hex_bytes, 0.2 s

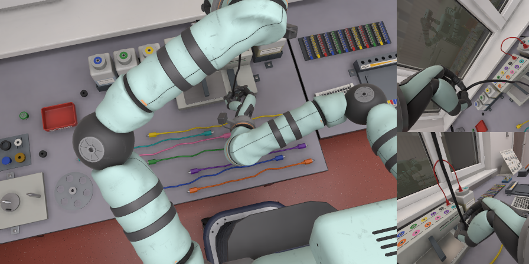R 92 919 360, -51 53 67, 80 0 61, 0, tips 14 32 91, 16 46 92, 5 36 62. L 23 576 354, -25 97 -5, 22 1 -97, 0, tips 14 -31 90, 16 -46 92, 6 -38 53. Base. Camera 1801, 0 97 26, 100 0 0

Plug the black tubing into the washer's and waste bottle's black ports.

800800800800800800FFF80C8217EC8107E17E28018007E5800800800800800800FFF800800800800800800800800800800800800
